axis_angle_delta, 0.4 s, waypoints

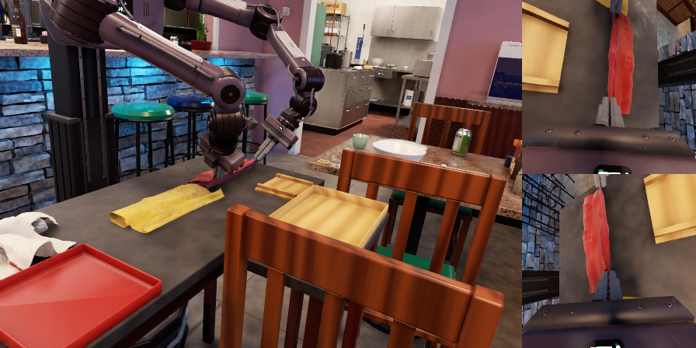R 427 19 46, -41 46 -79, 89 0 -46, 2. L 425 228 46, -40 -47 -79, -89 -1 46, 2. Base. Camera 987 -743 379, -47 82 -33, 85 52 8

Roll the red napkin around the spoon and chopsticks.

right position: 0.4 0.1 -1.8; rotation: -0.15 -0.99 0.01 2.7; gripper: 0.3
left position: 0.4 0.0 -1.9; rotation: -0.01 -1.00 -0.03 3.1; gripper: 0.2
base: 0.0 0.0 0.0
